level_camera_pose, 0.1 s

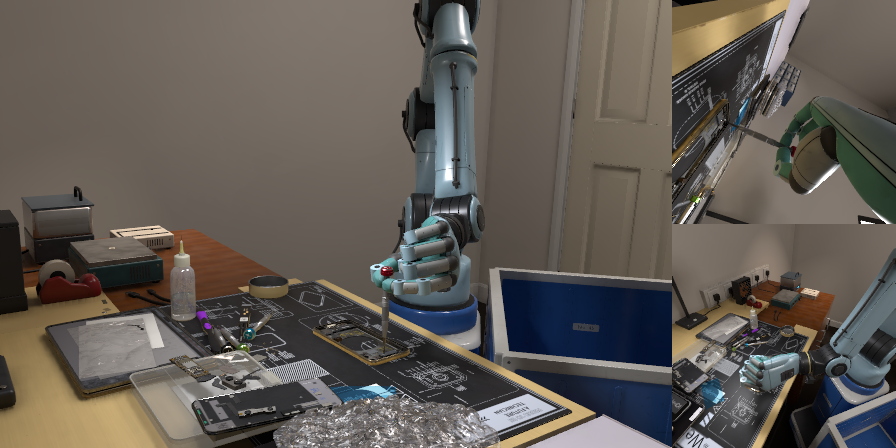R 62 251 808, -88 14 -46, 46 -6 -89, 0, tips 22 45 127, 23 64 129, 8 53 75, -12 51 67, -26 49 61. Camera 361, 0 21 98, 100 -2 0
R515563452412514454546494411000t500500500i500500500m500500500r500500500l500500500

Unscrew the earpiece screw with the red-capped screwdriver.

R516563452424515437563494422000t503513493i502485490l501499500
